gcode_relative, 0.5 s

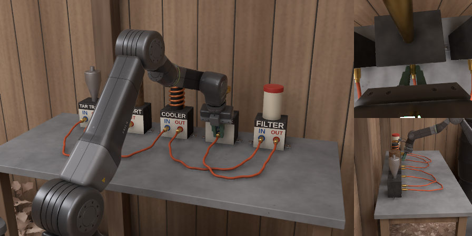R 761 151 47, 34 17 -93, 46 -89 0, 14. Base. Camera -312 -729 589, 66 68 -33, 71 -70 -1

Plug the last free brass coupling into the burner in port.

G91 G1 X-3.9 Y-1.1 Z9.5 A0.0 B0.0 C0.0 S30.3
M100 (base) -0.3 -0.1 0.0
